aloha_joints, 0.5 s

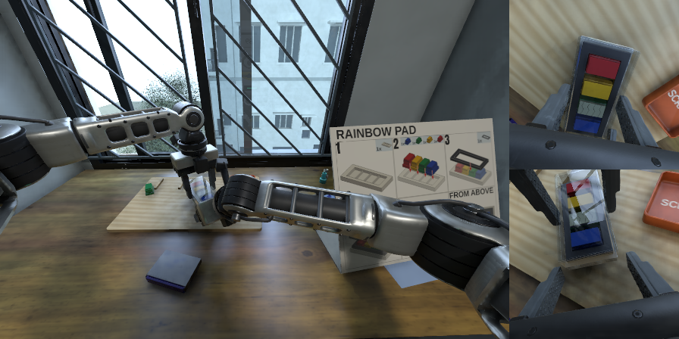R joints 81 -5 -90 85 -132 56 -132, 455 227 36, 44 56 -70, 79 -62 0, 80. L joints 99 50 -95 86 96 -92 87, 500 285 63, 0 0 -100, 79 -62 0, 59. Torso joints 229. Base. Camera 127 24 377, 84 23 -50, 26 -96 0
[1.720, 0.870, -1.665, 1.493, 1.669, -1.599, 1.524, 0.54, 1.405, -0.079, -1.568, 1.486, -2.302, 0.969, -2.306, 0.73, 0.229, 0.000, 0.000, 0.000]

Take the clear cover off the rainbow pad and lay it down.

[1.720, 0.870, -1.665, 1.493, 1.669, -1.600, 1.525, 0.45, 1.405, -0.077, -1.568, 1.486, -2.299, 0.967, -2.309, 0.45, 0.229, 0.000, 0.000, 0.000]
